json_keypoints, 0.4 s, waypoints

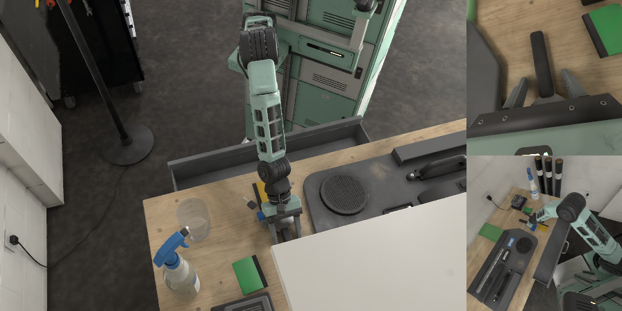R 791 281 916, 46 47 -75, 71 -70 0, 64. Camera 1243 406 2066, -46 -30 -84, -50 87 -4
{"arm": {"points": [735.6, 224.8, 1006.2, 760.8, 310.6, 915.7, 820.7, 251.6, 915.6]}}

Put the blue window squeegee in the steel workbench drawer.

{"arm": {"points": [735.8, 225.3, 1006.3, 783.9, 288.3, 915.7, 798.2, 274.3, 915.7]}}
